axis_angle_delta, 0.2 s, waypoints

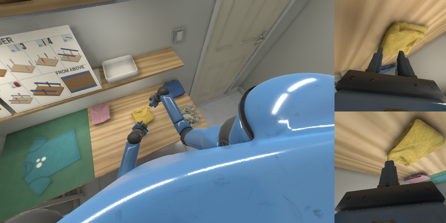R 590 -106 101, 32 38 -87, -77 64 0, 0. L 465 3 72, 62 -29 -73, 77 43 47, 37. Base. Camera 90 -27 856, 45 -20 -87, -41 -91 0

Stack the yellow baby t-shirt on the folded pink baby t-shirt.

right position: 0.0 0.0 0.0
left position: 0.0 -1.0 -0.2; rotation: 0.98 -0.22 0.03 8.4
base: 0.0 0.0 0.0
